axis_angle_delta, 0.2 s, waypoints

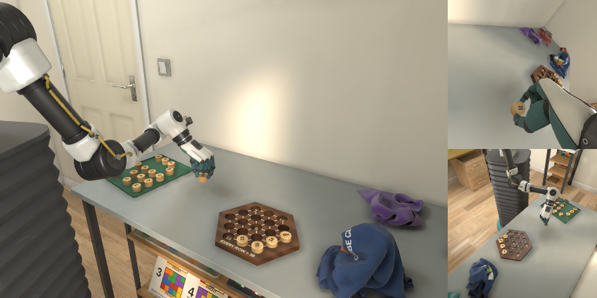R 412 -460 852, 0 0 -100, -14 -99 0, 16, tips 15 25 124, 15 66 125, 7 45 63, -10 42 56, -22 42 51. Base. Camera -492 -715 1359, 90 18 -40, 19 -98 -1

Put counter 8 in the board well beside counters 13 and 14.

position: -5.0 -4.5 0.0; rotation: 0.01 0.00 -1.00 9.5; gripper: 0.0; thumb: 0.1 1.2 -0.3; index: 0.1 -1.1 -0.3; middle: 0.0 -0.1 0.0; ring: 0.0 0.0 0.0; little: 0.1 -0.1 0.1
base: 0.0 0.0 0.0
